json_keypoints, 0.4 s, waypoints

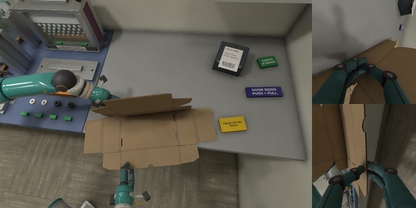R 505 -138 789, 65 59 -48, -36 -32 -88, 0, tips 0 -7 144, 12 8 146, -12 8 146. L 673 0 850, 33 -61 -72, 33 -64 69, 0, tips 0 1 142, 12 -1 145, -12 -1 145. Base. Camera 544 -319 1505, 29 32 -90, 60 -79 -8
{"right": {"points": [427.7, -209.2, 846.7, 508.8, -135.0, 797.5, 501.7, -141.4, 780.0], "thumb": [0.0, -6.7, 144.0], "index": [11.5, 7.5, 146.4], "middle": [-11.5, 7.6, 146.4]}, "left": {"points": [633.7, 73.6, 936.1, 676.2, -6.3, 856.6, 669.6, 6.5, 842.7], "thumb": [0.0, 0.8, 141.9], "index": [11.5, -0.8, 145.1], "middle": [-11.5, -0.8, 144.8]}, "base": [0.0, 0.0, 0.000]}

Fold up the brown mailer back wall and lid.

{"right": {"points": [428.8, -207.5, 847.6, 510.0, -133.2, 798.8, 502.7, -139.8, 780.8], "thumb": [0.0, 14.4, 132.0], "index": [11.5, -12.6, 135.6], "middle": [-11.5, -12.4, 135.5]}, "left": {"points": [606.3, 21.9, 948.8, 659.8, -22.8, 850.5, 651.2, -7.5, 840.9], "thumb": [0.0, 5.5, 143.4], "index": [11.5, -3.5, 146.3], "middle": [-11.5, -3.6, 146.5]}, "base": [0.1, -0.1, 0.000]}
